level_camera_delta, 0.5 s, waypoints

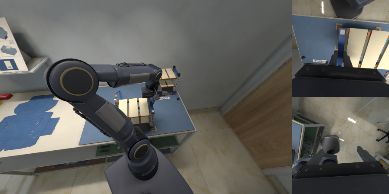R 513 329 -61, 0 100 0, 61 0 -80, 110. L 32 490 385, 0 100 0, -99 0 -12, 18. Base. Head 53 49. Camera 725, 0 75 66, 100 0 0

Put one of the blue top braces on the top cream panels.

R500500500 L500502499500500500511 B500500500 E499500
